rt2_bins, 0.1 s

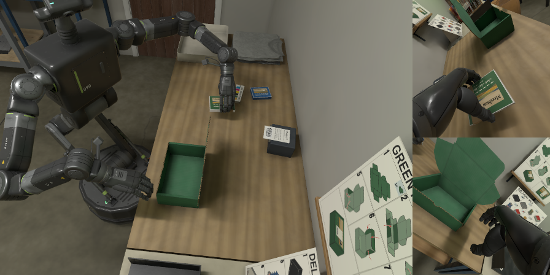R 519 -222 968, 14 10 -98, 81 57 17, 63, tips 15 8 124, 21 85 126, 4 85 125, -13 86 122, -27 88 109. L 476 375 888, 0 0 -100, -59 80 0, 90, tips 16 8 124, 21 -97 125, 4 -98 125, -12 -98 122, -28 -91 109. Base. Camera 937 -470 1822, -33 52 -78, 81 58 4

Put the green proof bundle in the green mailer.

0 128 128 128 128 128 128 89 128 128 128 128 128 128 128 128 128 128 128 128 128 128 128 121 111 135 128 128 127 55 128 128 128 128 128 128 128 128 128 128 128 128 128 128 128 128 128 128
